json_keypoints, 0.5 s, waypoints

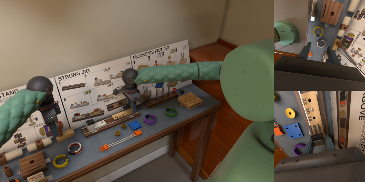R 795 -229 49, 0 0 -100, 99 -17 0, 35. L 761 212 202, 0 0 -100, 98 -18 0, 54. Camera 25 376 871, 62 -52 -58, -65 -76 -2
{"right": {"points": [794.8, -229.3, 169.0, 767.9, -224.7, 48.9, 822.4, -234.0, 49.1]}, "left": {"points": [762.0, 211.9, 322.5, 798.0, 205.4, 202.3, 724.8, 218.5, 202.7]}}

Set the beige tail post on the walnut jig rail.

{"right": {"points": [794.1, -228.8, 162.0, 772.8, -224.8, 41.9, 816.6, -232.7, 42.1]}, "left": {"points": [761.7, 210.3, 322.2, 798.5, 204.4, 202.2, 725.5, 218.1, 202.2]}}
